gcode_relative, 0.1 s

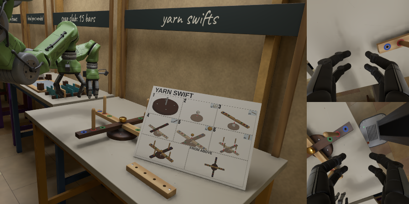R 281 10 202, 1 -1 -100, -96 28 -1, 55, tips 18 -36 146, 18 36 146, -18 35 146, -18 -35 147. L 454 246 125, -1 0 -100, -14 -99 0, 34, tips 18 25 147, 18 -25 146, -18 -25 147, -18 25 146. Base. Camera 43 -1011 470, 53 81 -27, 85 -53 7

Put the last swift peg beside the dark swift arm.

T1 G91 G1 X-1.1 Y1.2 Z0.4 A0.0 B0.0 C0.0 S55.5
T2 G91 G1 X0.0 Y0.0 Z0.0 A0.0 B0.0 C0.0 S33.8
